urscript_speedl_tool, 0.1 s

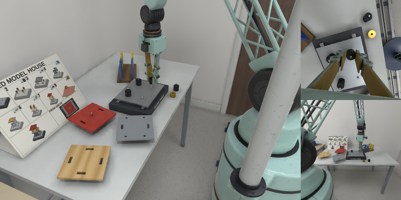R 15 609 1128, 1 100 1, 69 0 -73, 30. Base. Camera 722, 0 55 83, 100 -1 0

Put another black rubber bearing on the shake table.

speedl(in_tool([-0.007, 0.001, 0.016, 0.00, 0.00, 0.00]), a=5)
rq_move(255)
set_base([0.000, 0.000, 0.00])
